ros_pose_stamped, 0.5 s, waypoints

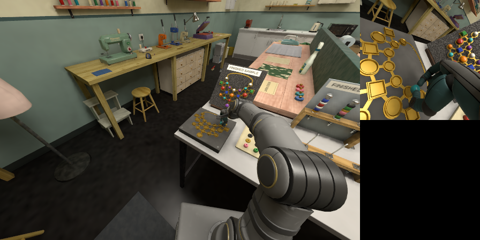R 560 4 55, 0 0 -100, 100 10 0, 5, tips 14 26 91, 15 49 92, 5 38 53. Base. Head 8 42. Camera 39 170 528, 73 10 -68, 14 -99 0
pose: {position: {x: 0.5597, y: 0.0044, z: 0.0551}, orientation: {x: 0.672, y: 0.741, z: 0.002, w: 0.001}}
gripper: {position: 0.0047}
thumb: {thumb_x: 0.0137, thumb_y: 0.0258, thumb_z: 0.0912}
index: {index_x: 0.0154, index_y: 0.0485, index_z: 0.0924}
middle: {middle_x: 0.0054, middle_y: 0.0376, middle_z: 0.0527}
base: {forward: 0.0000, left: 0.0000, turn_left: 0.000}
head: {pan: 0.140, tilt: 0.731}

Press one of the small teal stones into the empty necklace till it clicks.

pose: {position: {x: 0.5605, y: 0.0053, z: 0.0417}, orientation: {x: 0.672, y: 0.740, z: 0.002, w: 0.001}}
gripper: {position: 0.0000}
thumb: {thumb_x: 0.0162, thumb_y: 0.0449, thumb_z: 0.0798}
index: {index_x: 0.0187, index_y: 0.0316, index_z: 0.0803}
middle: {middle_x: 0.0055, middle_y: 0.0376, middle_z: 0.0537}
